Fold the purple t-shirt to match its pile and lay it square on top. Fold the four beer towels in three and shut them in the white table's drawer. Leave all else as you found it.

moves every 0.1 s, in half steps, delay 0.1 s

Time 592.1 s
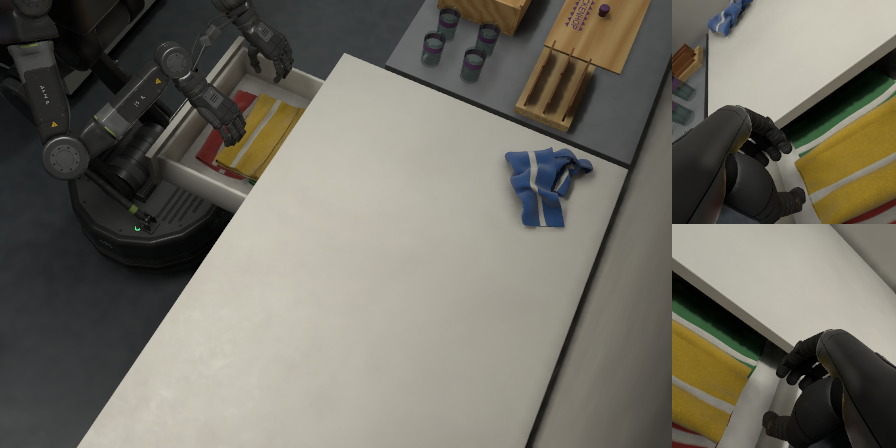C560 R452859516500600500589500455038t515520624i521573625m504573625r488574622l473576609e372836478 L474859560500600499410500545038t515480624i521427625m504427625r487426622l472424609e454841644

B501449499
B501445499
B502440500
B502438500
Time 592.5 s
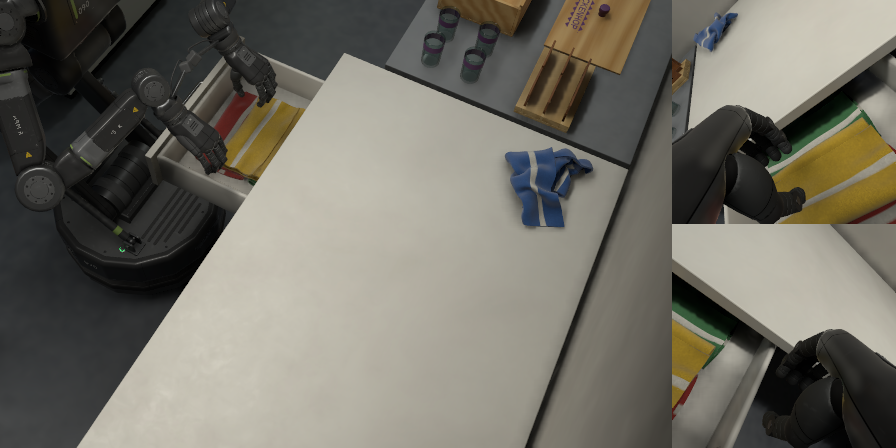C560 R442859496500600500589500455038t515520624i521573625m504573625r488574622l473576609e362836458 L465859540500600499411500545038t515480624i521427625m504427625r487426622l472424609e445841624

B502436500
B502436500
B501436500
B501440499
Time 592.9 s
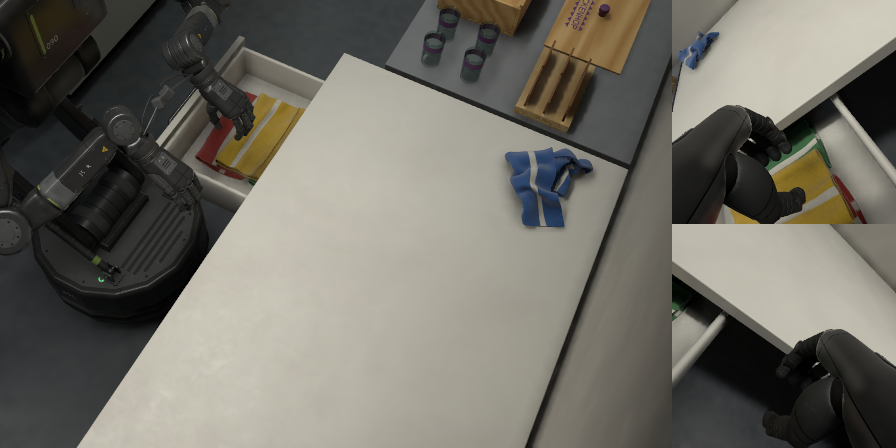C560 R431859471501600501589500455038t515520624i521573625m504573625r488574622l473576609e351836433 L453859514500600499411500545038t515480624i521427625m504427625r487426622l472424609e433841599

B502445499
B502449500
B501457500
B501464500
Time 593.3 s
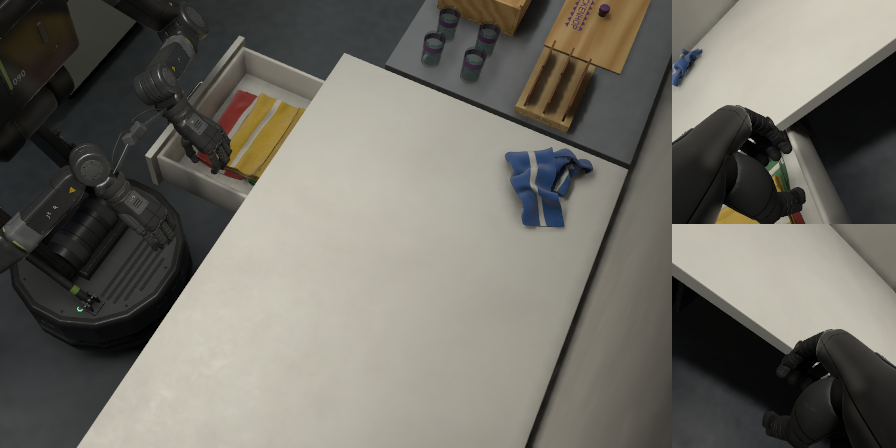C560 R419859448501600501589500455038t515520624i521573625m504573625r488574622l473576609e340836410 L442859491500600499411500545038t515480624i521427625m504427625r487426622l472424609e423841576

B501473500
B500481500
B500490500
B502497500
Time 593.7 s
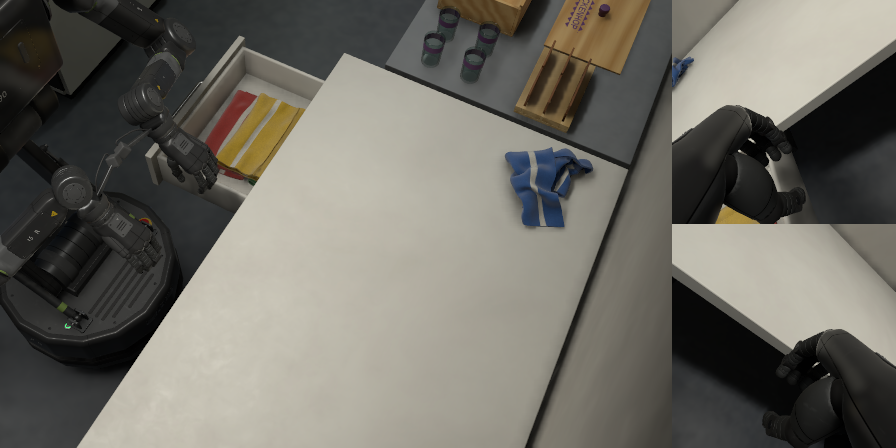C560 R414859436501600501589500455038t515520624i521573625m504573625r488574622l473576609e335836399 L436859480500600499411500545038t515480624i521427625m504427625r487426622l472424609e417841565

B509500499
B518499499
B527497500
B535496500
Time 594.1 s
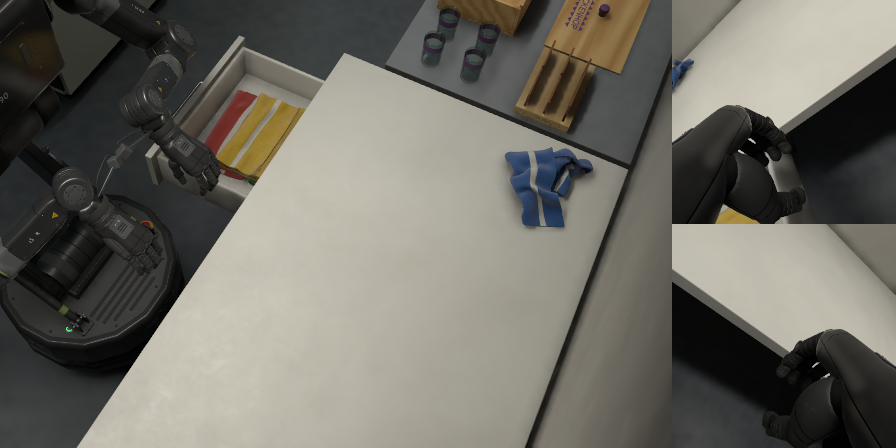C560 R416859435501600500589499455038t515520624i521573625m504573625r488574622l473576609e337836396 L439859478501600499411501545038t515480624i521427625m504427625r487426622l472424609e420841562

B543495500
B549494499
B555494499
B559494499
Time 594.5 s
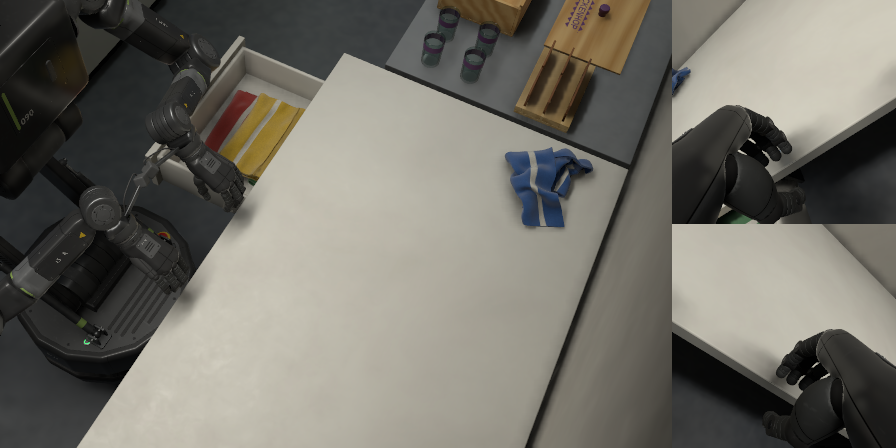C560 R432859424501600501589500455038t515520624i521573625m504573625r488574622l473576609e352836386 L454859467500600499411501545038t515480624i521427625m504427625r487426622l472424609e436841552

B561494499
B563493499
B565493499
B565493500
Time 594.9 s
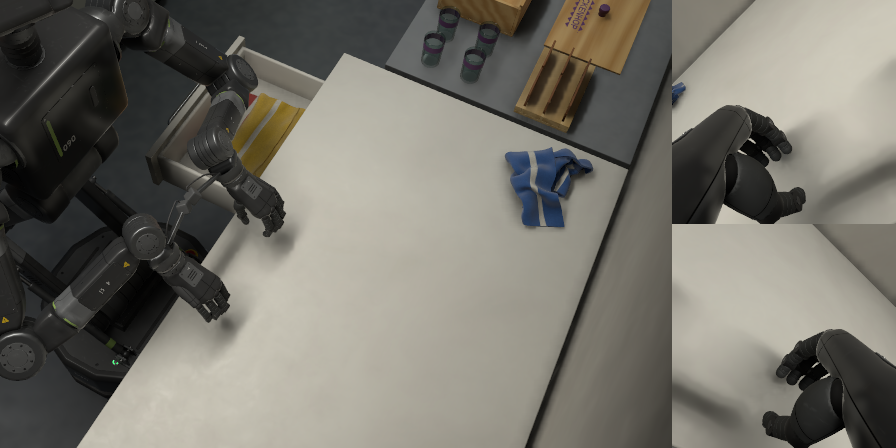C560 R455859409501600501589500454038t515520624i521573625m504573625r488574622l473576609e375836371 L477859452500600499411501545038t515480624i521427625m504427625r487426622l472424609e458841537

B563493500
B560493499
B555494499
B550494499
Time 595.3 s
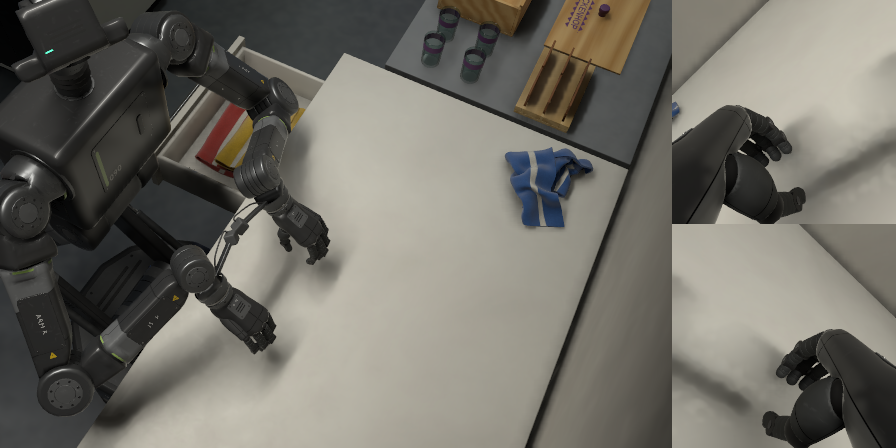C560 R478859393500600501589500454038t515520624i521573625m504573625r488574622l473576609e398836355 L501859436500600499411500546038t515480624i521427625m504427625r487426622l472424609e482841521

B543495499
B536496500
B528497500
B520498500
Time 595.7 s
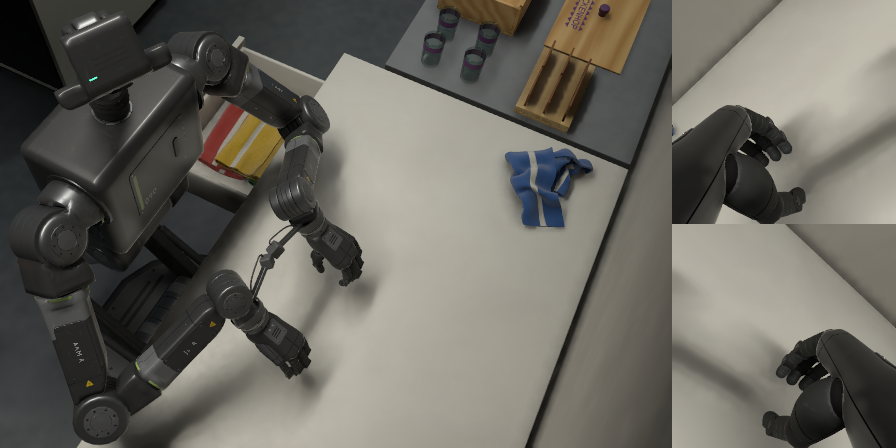C560 R494859381500600501589500454038t515520624i521573625m504573625r488574622l473576609e414836345 L517859425500600499411500546038t515480624i521427625m504427625r487426622l472424609e498841510

B511499500
hold
hold
hold
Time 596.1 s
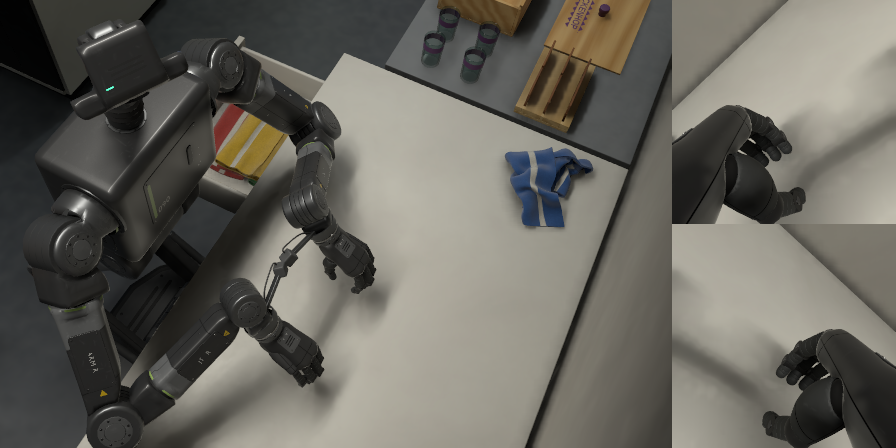C560 R499859378500600501589500454038t515520624i521573625m504573625r488574622l473576609e419836341 L522859422500600499411500546038t515480624i521427625m504427625r487426622l472424609e503841507

hold
hold
R500500500 L511494507t500504500i500496500m500496500r500496500l500495500
L521488514500498498500
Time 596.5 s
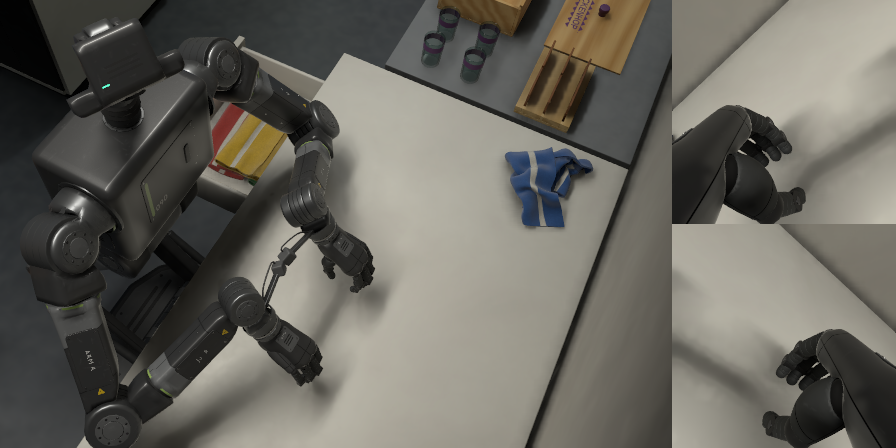C560 R499859379500600501589500454038t515520624i521573625m504573625r488574622l473576609e419836341 L521859422500600499411500546038t515480624i521427625m504427625r487426622l472424609e503841507

L536482523498494496500m500496500r500496500
L547480530497494494500l500499500
L561474537497492494500
L574470544497490492500
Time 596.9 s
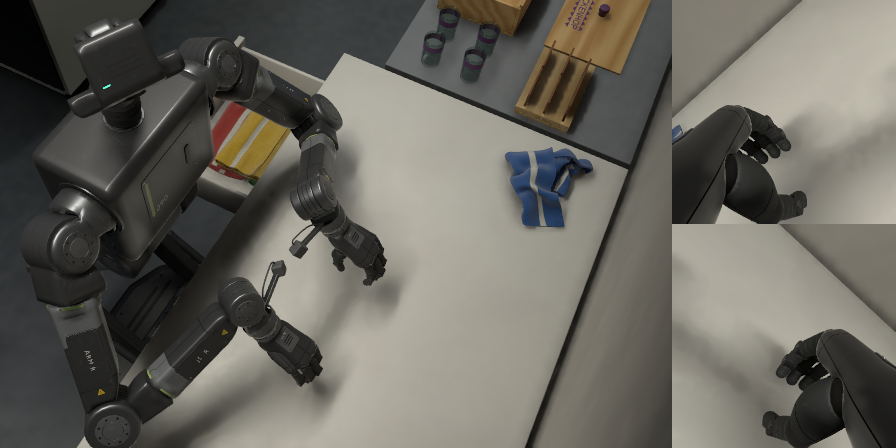C560 R499859379501600501589500454038t515520624i521573625m504573625r488574622l473576609e418836341 L528856426502600498410503543046t515483624i521423625m504422625r487422622l472419609e505838511

R500498500 L578470547497490492500
L579470549497490492500
L579472549497490494500e514466543
L577476549497490494500
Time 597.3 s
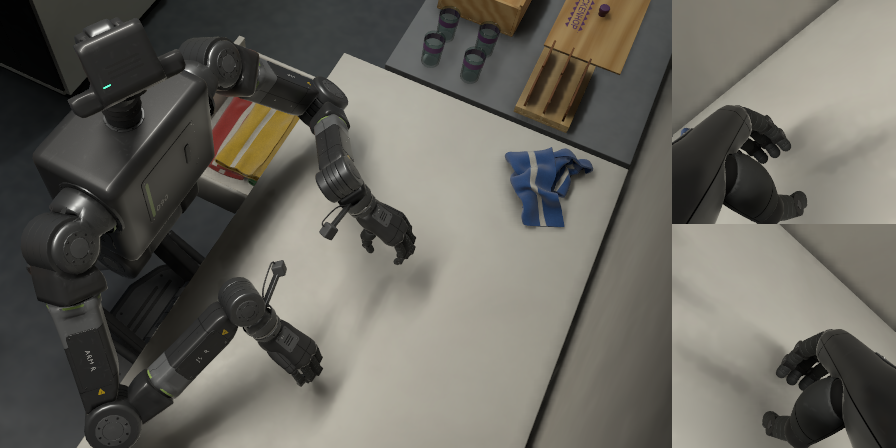C560 R499859379501600501589500454038t515520624i521573625m504573625r488574622l473576609e418836341 L545850436508600497407508537046t515484624i521423625m504422625r487422622l472419609e508833520

L577478549497490492500
L575482552497490492500
L575486552499490494500
L577488553499490494500
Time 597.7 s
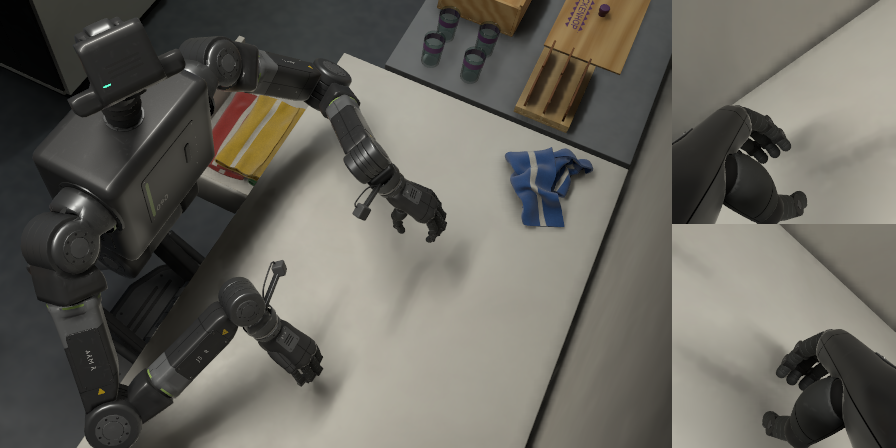C560 R499859379501600501589500454038t515520624i521573625m504573625r488574622l473576609e418836341 L561846446512599496405513530046t515484624i521423625m504422625r487422622l472419609e509827527

L577488551497490494500
L577488553497488494500
L575488554499488494500
L575488556499490494500
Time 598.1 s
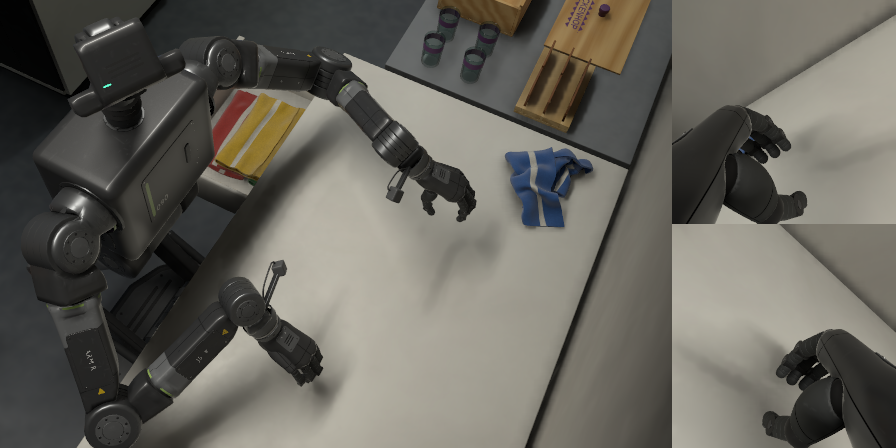C560 R499859379501600501589500454038t515520624i521573625m504573625r488574622l473576609e418836341 L577844458516599496404517522046t515484624i521423625m504422625r487422622l472419609e510823532

L575488556499490494500e507478513
L573490556499490494500e509480509
L573492556499490494500e510484503
L573492556499488494500e510488499
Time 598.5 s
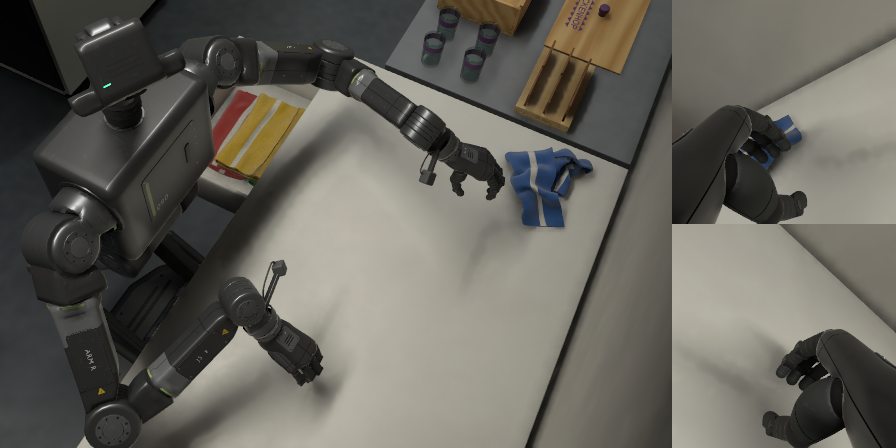C560 R499859379501600501589500454038t515520624i521573625m504573625r488574622l473576609e418836341 L594842470520598497403520515046t515484624i521423625m504422625r487422622l472419609e511818534

L573492556499488494500
L571492556499490494500
L563494551499492494500
L552496542502492496500
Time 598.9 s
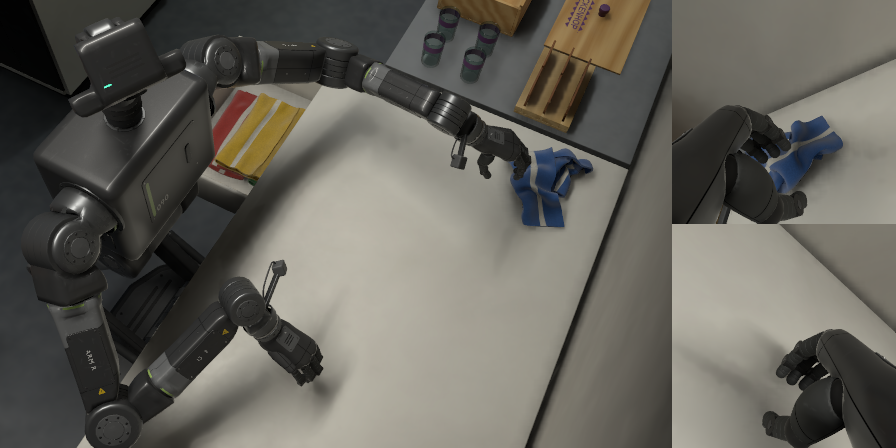C560 R499859379500600501589500454038t515520624i521573625m504573625r488574622l473576609e418836341 L609841482523597498403523508046t515484624i521423625m504422625r487422622l472419609e514816533

L539496531502494496500
L526496520500496498500
L513496511500498498500
hold
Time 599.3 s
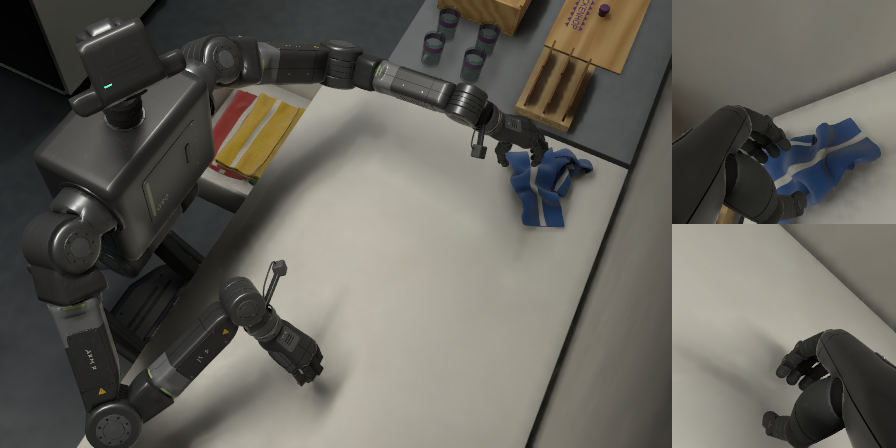C560 R499859379500600501589500454038t515520624i521573625m504573625r488574622l473576609e418836341 L619841489525597499403525504046t515484624i521423625m504422625r487422622l472419609e516814531

hold
hold
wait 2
L494494499
hold
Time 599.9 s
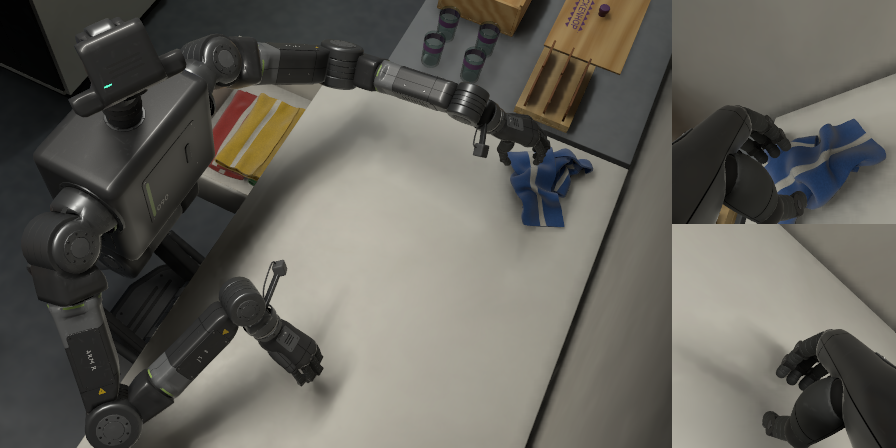C560 R499859379500600501589500454038t515520624i521573625m504573625r488574622l473576609e418836341 L619841490526597499403526503046t515484624i521423625m504422625r487422622l472419609e516814531

hold
hold
R499494494 L504500500
R501490488 L510504499500500502500
R502484480498500498500 L516510501500498504500
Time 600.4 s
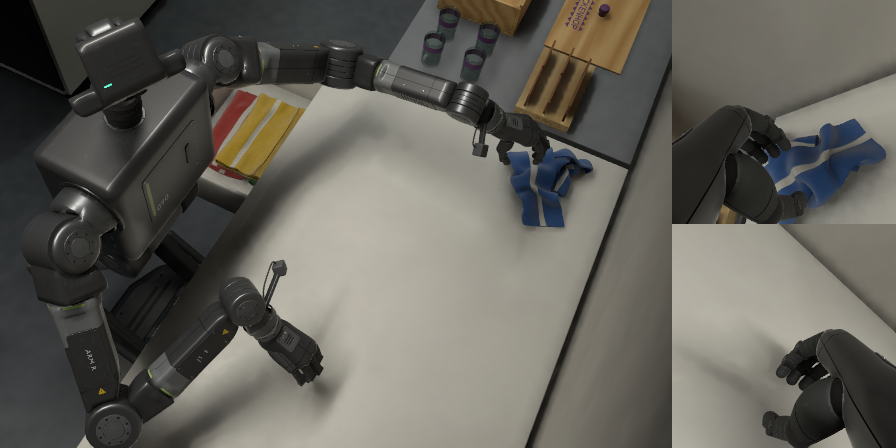C560 R499859379500600501589500454038t515520624i521573625m504573625r488574622l473576609e418836341 L619841490526597499403526503046t515484624i521423625m504422625r487422622l472419609e516814531

R504482474 L520514504500498504500
R505478467498498498500 L524520504501500506500
R507478461498498498500 L526524504501500506500
R508480457500498496500 L524528504501500508500
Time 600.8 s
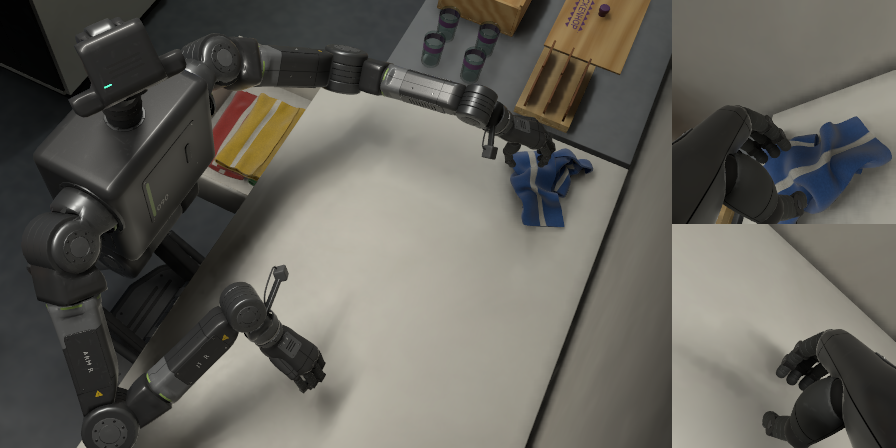C560 R500856374501600499589498454038t515520624i521573625m504573625r488574622l473576609e418834339 L624844491522598499402522503046t515484624i521423625m504422625r487422622l472419609e519814526

R510484455500500496500 L520530504501500506500
R510486457 L516532503501500506500
R510490457498500498500 L514534503501500506500
R509492461 L510530501501500506500
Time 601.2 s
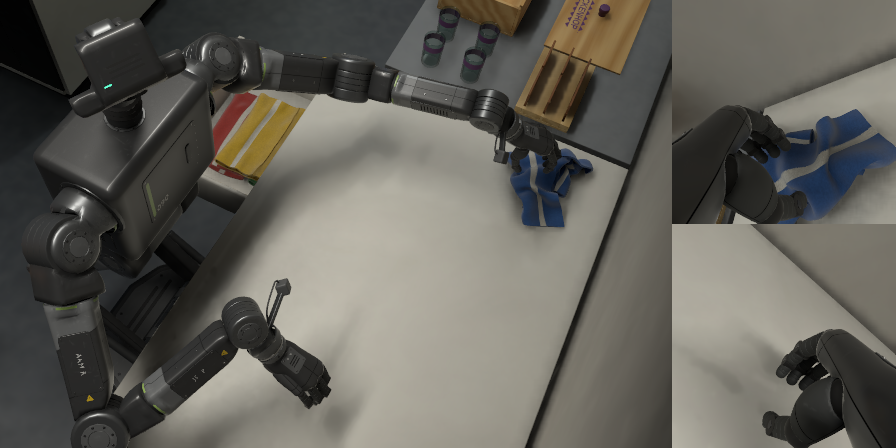C560 R503852365503600499589497455038t515520624i521573625m504573625r488574622l473576609e416830335 L629852492516599499401516503046t515484624i521423625m504422625r487422622l472419609e523813519

R507494467500500498500 L506526501500500504500
R506496473 L502520500
R504496482500500498500 L502514500500500502500
R501498490
